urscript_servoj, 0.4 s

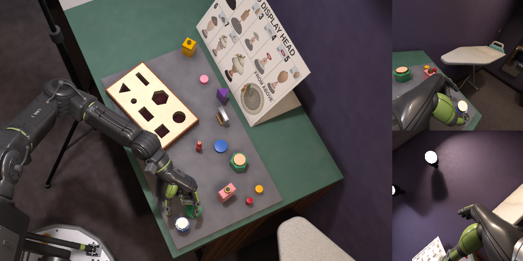R joints 22 21 11 141 -116 64 -108, 404 -117 411, 19 98 -3, 95 -18 27, 96, tips 15 -12 123, 21 106 124, 4 106 125, -13 107 122, -28 104 102. L joints 12 58 -20 109 76 -37 44, 485 223 100, 8 -77 -64, -99 -12 1, 38, tips 15 -10 125, 16 -82 126, 6 -43 73, -10 -41 65, -21 -39 59. Torso joints 449. Base. Camera 511 -65 1486, -1 36 -93, 99 12 3
servoj([0.3923, 0.3587, 0.1841, 2.4641, -2.0222, 1.1109, -1.8905]) # right
rq_move(0) # right
set_thumb([0.015, -0.012, 0.123]) # right
set_index([0.021, 0.106, 0.124]) # right
set_middle([0.004, 0.106, 0.125]) # right
set_ring([-0.013, 0.107, 0.122]) # right
set_little([-0.028, 0.104, 0.102]) # right
servoj([0.2096, 1.0199, -0.3572, 1.9068, 1.3273, -0.6502, 0.7645]) # left
rq_move(155) # left
set_thumb([0.015, -0.010, 0.125]) # left
set_index([0.016, -0.082, 0.126]) # left
set_middle([0.006, -0.043, 0.073]) # left
set_ring([-0.010, -0.041, 0.065]) # left
set_little([-0.021, -0.039, 0.059]) # left
set_torso([0.449])
set_base([0.000, 0.000, 0.0000])

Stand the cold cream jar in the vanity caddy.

servoj([0.3923, 0.3587, 0.1845, 2.4654, -2.0221, 1.1111, -1.8898]) # right
servoj([0.1965, 0.9983, -0.3794, 1.8559, 1.3779, -0.6251, 0.6502]) # left
rq_move(139) # left
set_thumb([0.015, -0.006, 0.124]) # left
set_index([0.016, -0.088, 0.125]) # left
set_middle([0.006, -0.043, 0.074]) # left
set_ring([-0.010, -0.041, 0.066]) # left
set_little([-0.021, -0.039, 0.060]) # left
set_base([0.000, 0.000, 0.0002])
